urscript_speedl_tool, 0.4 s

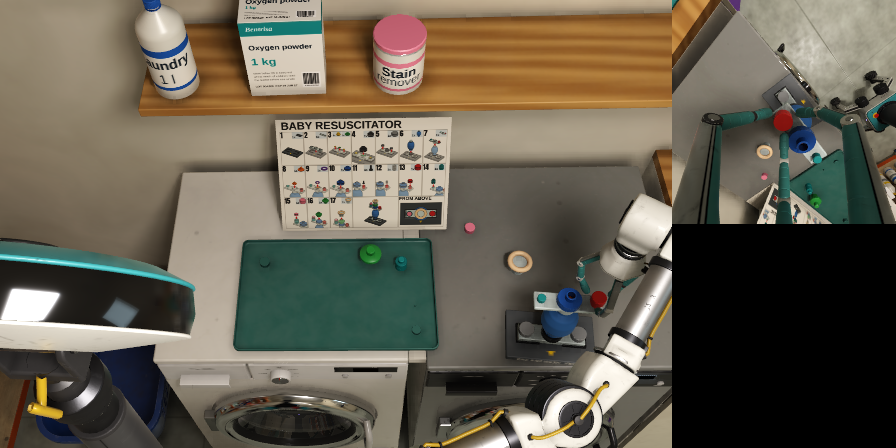R 488 1338 660, 0 100 0, -96 0 -30, 42, tips 0 -27 200, 23 13 200, -24 14 200. Base. Camera 1564, -3 84 54, 100 4 0

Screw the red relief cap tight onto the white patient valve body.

speedl(in_tool([0.000, 0.002, 0.000, 0.01, -0.02, -2.23]), a=5)
rq_move(194)
set_thumb([0.000, 0.000, 0.000])
set_index([0.000, 0.000, 0.000])
set_middle([0.000, 0.000, 0.000])
set_base([0.000, 0.000, 0.000])
